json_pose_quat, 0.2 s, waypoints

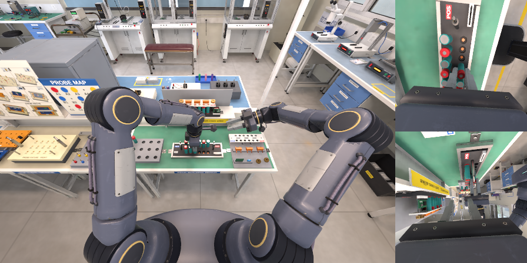R 535 -161 165, 0 91 -42, -100 0 0, 32. L 468 12 67, 0 0 -100, -100 0 0, 17. Base. Head 0 50. Camera 51 -2 696, 64 0 -77, 0 -100 0
{"right": {"position": [0.535, -0.161, 0.165], "rotation": [0.380, -0.594, 0.598, 0.380], "gripper": 0.032}, "left": {"position": [0.468, 0.012, 0.067], "rotation": [0.002, 0.706, -0.708, -0.001], "gripper": 0.017}, "base": [0.000, 0.000, 0.000], "head": [-0.001, 0.871]}

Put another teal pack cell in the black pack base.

{"right": {"rotation": [0.378, -0.596, 0.599, 0.379]}, "left": {"position": [0.468, 0.012, 0.073], "rotation": [0.005, 0.708, -0.707, 0.002], "gripper": 0.025}, "base": [-0.001, 0.001, 0.000], "head": [-0.017, 0.871]}
